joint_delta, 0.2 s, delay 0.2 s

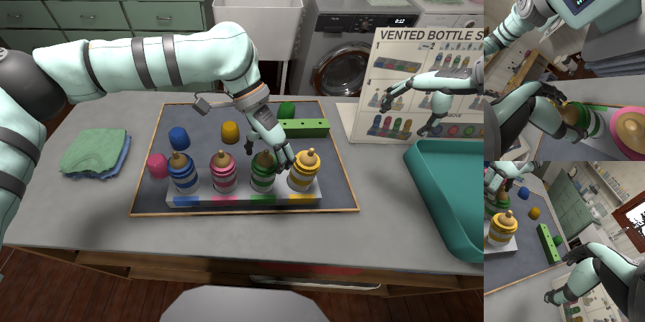R joints 63 95 -39 119 118 -70 29, 469 -283 214, 0 0 -100, 82 57 0, 63, tips 12 2 104, 18 77 105, 3 77 105. L joints 97 40 -75 95 148 -80 -37, 411 -27 146, 0 0 -100, 60 80 0, 62, tips 19 -1 104, 18 -75 105, 3 -76 105. Torso joints 217. Base. Head 3 45. Camera 155 3 490, 59 4 -81, 6 -100 -1

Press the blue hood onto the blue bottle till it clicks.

R497497498500495502500499t499500500i500500500m500501500 L544579503536507533587512t495505500i500492500m501493500 T502 B500500500
